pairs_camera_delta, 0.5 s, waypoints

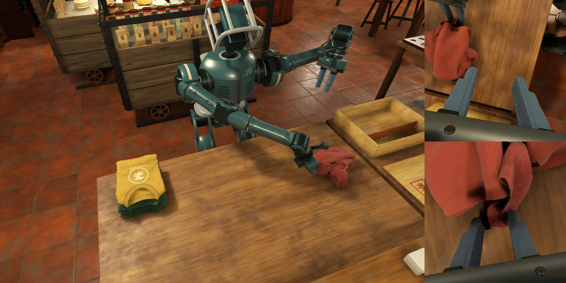R 423 117 1140, 47 53 71, 30 65 -69, 30. L 458 -228 1104, -17 87 47, -31 -50 81, 43. Base. Camera 1691, -2 -73 -68

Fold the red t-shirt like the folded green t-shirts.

R: position x=+0 y=+1 z=-1 grip=-8 | base forward=+0 left=+0 turn_left=+0.0
